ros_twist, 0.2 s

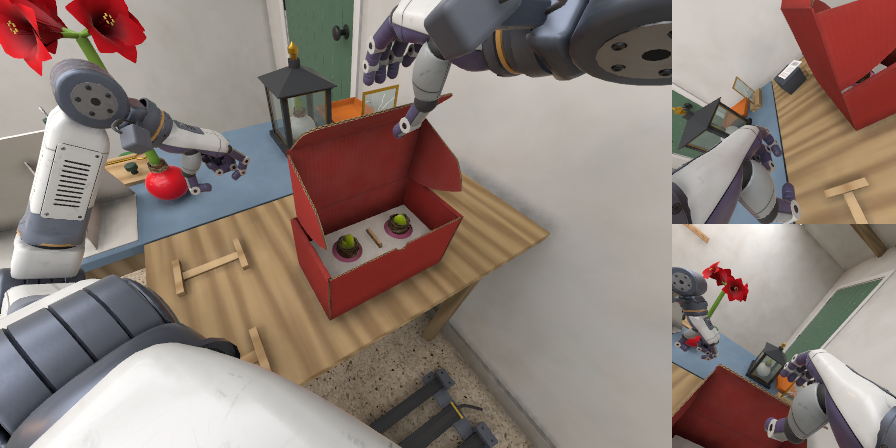R 419 153 1158, 25 42 -87, 47 73 49, 61, tips 15 9 124, 21 85 125, 4 85 126, -13 86 122, -27 87 109. L 344 440 959, 1 0 -100, -94 34 -1, 25, tips 16 -19 107, 17 -75 107, 6 -43 74, -10 -40 66, -21 -39 59. Base. Head 32 47. Camera 118 41 1285, 58 35 -74, 52 -85 0

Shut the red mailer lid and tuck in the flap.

right_twist: {linear: {x: 0.061, y: 0.126, z: 0.105}, angular: {x: -0.51, y: 0.39, z: -0.15}}
right_gripper: {position: 0.061}
right_thumb: {thumb_x: 0.000, thumb_y: 0.000, thumb_z: 0.000}
right_index: {index_x: 0.000, index_y: 0.000, index_z: 0.000}
right_middle: {middle_x: 0.000, middle_y: 0.000, middle_z: 0.000}
right_ring: {ring_x: 0.000, ring_y: 0.000, ring_z: 0.000}
right_little: {little_x: 0.000, little_y: 0.000, little_z: 0.000}
left_twist: {linear: {x: 0.000, y: 0.000, z: 0.000}, angular: {x: 0.00, y: 0.00, z: 0.00}}
left_gripper: {position: 0.025}
left_thumb: {thumb_x: 0.000, thumb_y: 0.000, thumb_z: 0.000}
left_index: {index_x: 0.000, index_y: 0.000, index_z: 0.000}
left_middle: {middle_x: 0.000, middle_y: 0.000, middle_z: 0.000}
left_ring: {ring_x: 0.000, ring_y: 0.000, ring_z: 0.000}
left_little: {little_x: 0.000, little_y: 0.000, little_z: 0.000}
cmd_vel: {linear: {x: 0.000, y: 0.000}, angular: {z: 0.00}}
head: {pan: 0.00, tilt: 0.00}
